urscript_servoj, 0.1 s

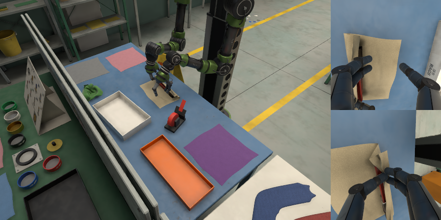R joints -23 5 112 -8 -102 -155, 418 -65 55, -40 3 -92, -91 8 40, 0, tips 0 -4 142, 12 5 144, -12 6 144. L joints -22 -1 119 -15 -73 -162, 505 87 74, 11 -1 -99, 99 -3 11, 60, tips 0 39 146, 12 -38 147, -12 -38 147. Torso joints 598. Base. Camera 1062 915 944, -40 -57 -72, -80 60 -3
servoj([-0.4030, 0.0865, 1.9471, -0.1352, -1.7784, -2.7021]) # right
rq_move(255) # right
set_thumb([0.000, -0.004, 0.142]) # right
set_index([0.012, 0.005, 0.144]) # right
set_middle([-0.012, 0.006, 0.144]) # right
servoj([-0.3762, -0.0181, 2.0685, -0.2544, -1.2761, -2.8201]) # left
rq_move(134) # left
set_thumb([0.000, 0.039, 0.146]) # left
set_index([0.012, -0.038, 0.147]) # left
set_middle([-0.012, -0.038, 0.147]) # left
set_torso([0.598])
set_base([0.000, 0.000, 0.0000])

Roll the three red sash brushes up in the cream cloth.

rq_move(254) # right
set_thumb([0.000, 0.008, 0.135]) # right
set_index([0.012, -0.005, 0.139]) # right
set_middle([-0.012, -0.005, 0.139]) # right
servoj([-0.3426, 0.0706, 2.0374, -0.2095, -1.4796, -2.8440]) # left
rq_move(145) # left
set_thumb([0.000, 0.035, 0.146]) # left
set_index([0.012, -0.035, 0.147]) # left
set_middle([-0.012, -0.035, 0.147]) # left
set_base([0.000, 0.000, -0.0001])
